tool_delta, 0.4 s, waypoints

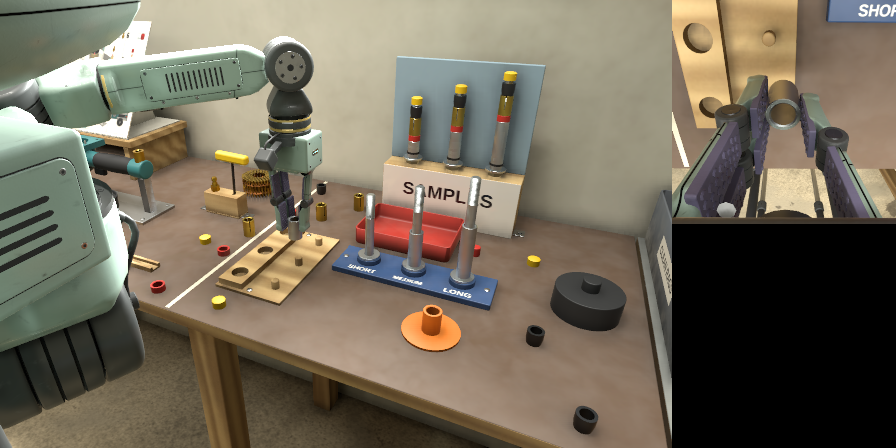R -71 357 699, 0 100 -1, 90 0 -43, 22. Base. Camera 1236, 0 47 88, 100 1 0

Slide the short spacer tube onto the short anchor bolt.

R591598424501501500478 B500500500
